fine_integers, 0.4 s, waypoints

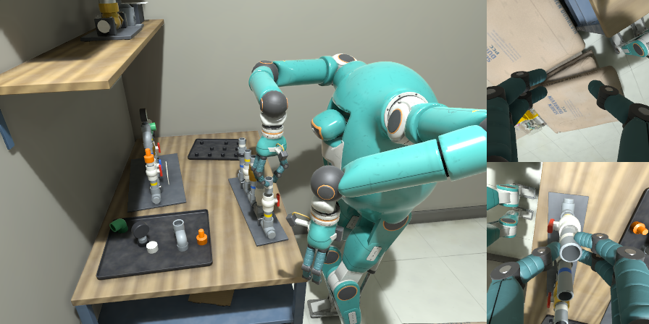R 370 158 211, 3 0 -100, 95 31 3, 13, tips 0 -15 144, 12 15 146, -12 16 146. L 304 445 143, 0 -1 -100, -59 -81 1, 48, tips 0 33 145, 12 -32 146, -12 -32 147. Base. Camera 522 987 745, -8 -87 -49, -99 10 -3
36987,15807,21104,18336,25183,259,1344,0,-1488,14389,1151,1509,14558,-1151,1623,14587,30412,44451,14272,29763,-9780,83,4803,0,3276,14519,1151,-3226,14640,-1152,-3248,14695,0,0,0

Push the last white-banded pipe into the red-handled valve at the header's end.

36968,15869,19665,18276,25080,569,0,0,1126,12988,1152,-693,13522,-1151,-956,13304,30403,44448,14280,29764,-9781,87,4786,0,3297,14524,1152,-3235,14633,-1152,-3236,14702,-5,1,0
